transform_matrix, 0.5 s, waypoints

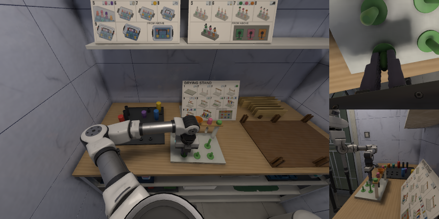R 575 -112 56, 1 0 -100, -4 -100 0, 11. Base. Camera 255 -1 635, 76 -1 -65, -1 -100 0
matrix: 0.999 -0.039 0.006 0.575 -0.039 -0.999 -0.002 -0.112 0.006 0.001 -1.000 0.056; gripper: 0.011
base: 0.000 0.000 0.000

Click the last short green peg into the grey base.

matrix: 0.999 -0.038 0.006 0.575 -0.038 -0.999 -0.002 -0.112 0.006 0.002 -1.000 0.044; gripper: 0.000
